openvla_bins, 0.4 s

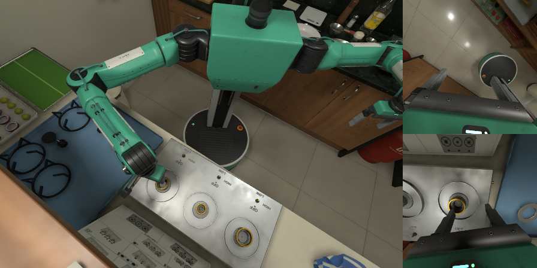R -185 163 686, -7 46 89, -95 -31 8, 73. L 671 -40 738, -7 46 89, -100 -8 -4, 110. Base. Camera 833, 7 -46 -89

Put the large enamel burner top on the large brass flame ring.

57 100 137 129 124 120 172 128 128 128 128 128 128 255 128 128 128
